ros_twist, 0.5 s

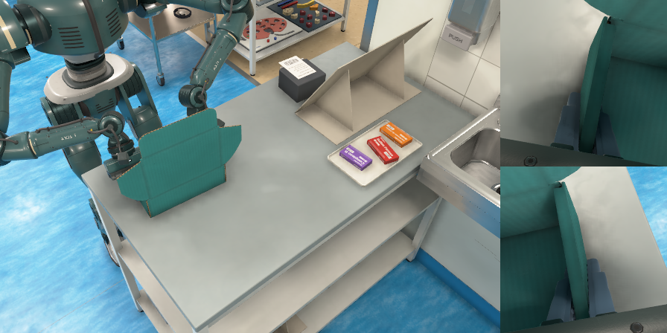R 509 -117 890, 51 -6 -86, -8 -100 2, 10. L 532 112 886, 41 -3 -91, -10 -100 -1, 9. Base. Camera 1345 -377 1888, -54 41 -73, 61 79 -1

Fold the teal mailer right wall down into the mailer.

right_twist: {linear: {x: 0.001, y: -0.002, z: -0.036}, angular: {x: -0.05, y: 0.00, z: 0.00}}
right_gripper: {position: 0.009}
left_twist: {linear: {x: 0.000, y: 0.000, z: 0.000}, angular: {x: 0.00, y: 0.00, z: 0.00}}
left_gripper: {position: 0.004}
cmd_vel: {linear: {x: 0.000, y: 0.000}, angular: {z: 0.000}}
